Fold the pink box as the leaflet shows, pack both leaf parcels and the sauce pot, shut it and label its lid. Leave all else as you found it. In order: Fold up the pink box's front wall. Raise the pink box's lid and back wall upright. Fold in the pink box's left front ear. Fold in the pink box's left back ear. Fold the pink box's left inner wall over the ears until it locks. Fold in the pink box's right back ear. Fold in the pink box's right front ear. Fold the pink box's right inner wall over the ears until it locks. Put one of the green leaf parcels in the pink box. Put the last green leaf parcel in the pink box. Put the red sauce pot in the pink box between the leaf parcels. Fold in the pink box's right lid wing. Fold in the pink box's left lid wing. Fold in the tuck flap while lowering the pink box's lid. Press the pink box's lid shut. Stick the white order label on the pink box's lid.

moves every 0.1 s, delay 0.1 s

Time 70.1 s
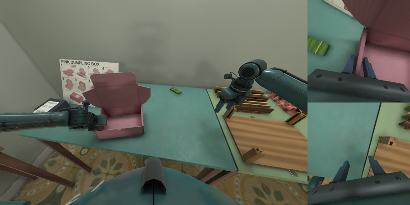C542 R593592343498600505596500526058e626552274 L430619342494584553599499512026e378539275 E500542

R539499514496494498500e498493504
R529500511498495499500 L500496499499500500500
R515500506499497499500 L500479495493500500500
R505500502 L500460491486500499500
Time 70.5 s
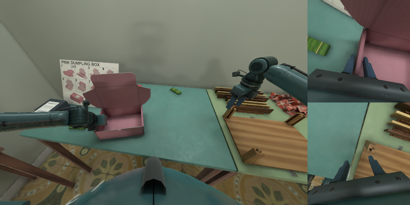C542 R608592348499600500594501534058e626550276 L430618341494586551599499512026e378539275 E500542

L501454487483499498500
L503458485483497497532
L505470486485492497500
L507482488488489497500
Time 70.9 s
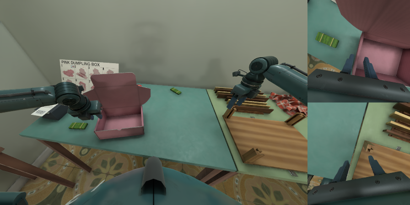C542 R608592348500600500594500535058e625550277 L431600336496595530599499516035e377531273 E500542

L505492493493492499500
L501497497
hold
hold
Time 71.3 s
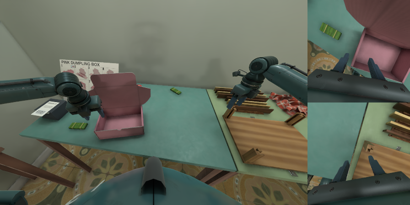C542 R608592348500600500594500535058e625550276 L432596333495598521597500525058e379528275 E500542

B501500501
B507503511
B518507527
B526510539
B526509539
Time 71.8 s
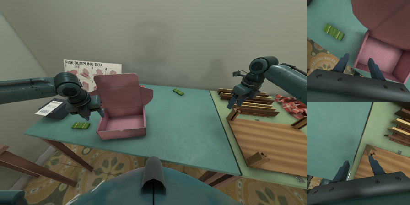C542 R608592348500600500594500535058e625550277 L432596333495597522597500525058e378528276 E500542

B517506526
hold
R501499498 B500500501
B500500501
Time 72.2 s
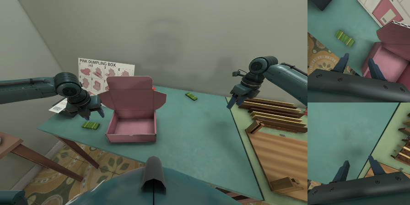C542 R608592348500600499594500535058e626550276 L432597333495598521597499525058e379528275 E500542

B502501503
B503501505
B504501506
B505502507
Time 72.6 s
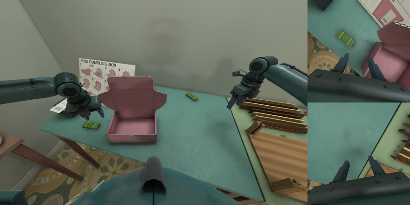C542 R608592348500600500594500535058e625550276 L432597333495598521597500525058e379528275 E500542

B506502508
B507502510
B508503511
B508503512
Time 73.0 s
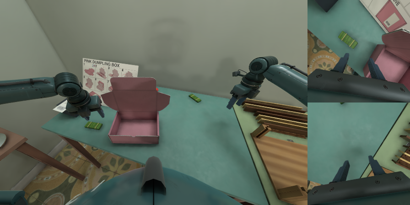C542 R608592348500600500594500535058e625550277 L432596333495598521597500525058e379528275 E500542

B508503512
B508503513
B509503514
B510503514
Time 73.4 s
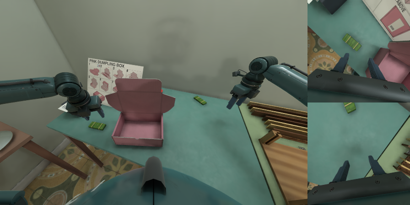C542 R608592348500600500594500535058e625550277 L432596333495598521597500525058e379528275 E500542

B510503514
B510504515
B510504515
B510504515
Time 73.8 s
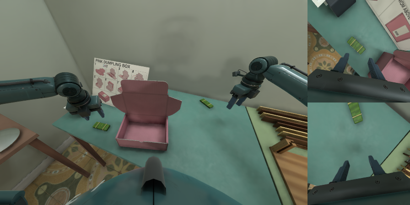C542 R608592348500600500594500535058e625550277 L432596333495598521597500525058e378528275 E500542

B510503515
B510503515
B509503515
B509504514
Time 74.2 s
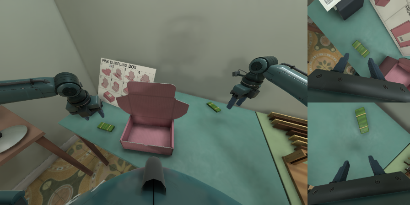C542 R608592348500600500594500535058e625550277 L432596333495598521597500525058e379528275 E500542

B509504514
B509503513
B508502512
B508502511
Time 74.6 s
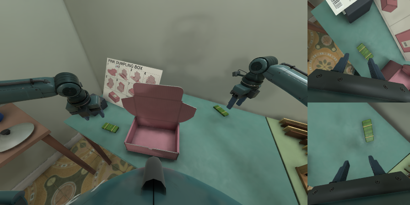C542 R608592348500600500594500535058e625550276 L432597333495598521597500525058e379528275 E500542

B507503511
B506503510
B506502508
B505501507
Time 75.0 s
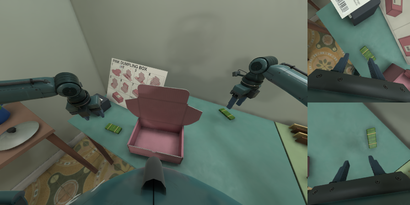C542 R608592348500600500594500535058e625550276 L432597333495598521597500525058e379528275 E500542

B504501506
B503501505
B502501504
B502501503
